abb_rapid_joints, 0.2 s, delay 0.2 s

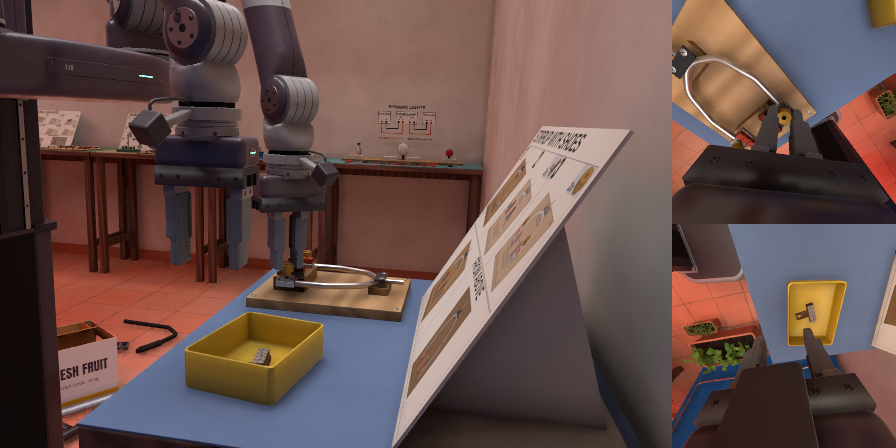R joints 7 39 40 79 0 21 -104, 452 -238 123, 0 0 -100, 99 12 0, 54. L joints -28 59 28 70 1 23 163, 445 -15 66, 0 0 -100, -70 -71 0, 20. Torso joints 897. Base. Camera 764 -759 267, -31 93 -18, 95 32 3
T_ROB_R: MoveAbsJ [7.1,39.2,40.5,79.3,0.4,20.7,-104.4], vmax, fine, tool0;
T_ROB_R: g_MoveTo 53.7;
T_ROB_L: MoveAbsJ [-27.8,59.1,27.8,70.2,0.6,22.9,162.7], vmax, fine, tool0;
T_ROB_L: g_MoveTo 19.6;
Set_torso [897.3];
Set_base [0.0,0.0,0.0];

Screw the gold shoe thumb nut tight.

T_ROB_L: MoveAbsJ [-27.8,59.2,27.9,69.8,0.0,23.5,113.6], vmax, fine, tool0;
T_ROB_L: g_MoveTo 0.4;
Set_base [-0.1,0.0,0.0];
